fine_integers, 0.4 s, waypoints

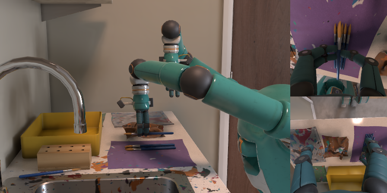R 386 -209 176, -1 0 -100, 0 100 0, 126, tips 0 -75 146, 12 74 147, -12 74 147. L 519 -33 46, -2 17 -99, 0 -99 -17, 5, tips 0 12 129, 12 -10 130, -12 -10 130. Base. Camera 637 1159 412, -11 -98 -18, -99 11 -1
38644,-20912,17609,4,-31349,-32,12610,0,-7489,14558,1152,7363,14674,-1151,7363,14674,51858,-3265,4595,-29705,36,228,507,0,1201,12904,1152,-1014,13028,-1151,-1020,13041,0,0,0

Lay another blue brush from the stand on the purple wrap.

38646,-20893,17608,2,-31347,-34,12610,0,-7487,14559,1152,7360,14675,-1151,7360,14675,51425,-3555,2632,-29692,39,682,137,0,966,12803,1152,-876,12964,-1152,-854,12927,-14,23,0
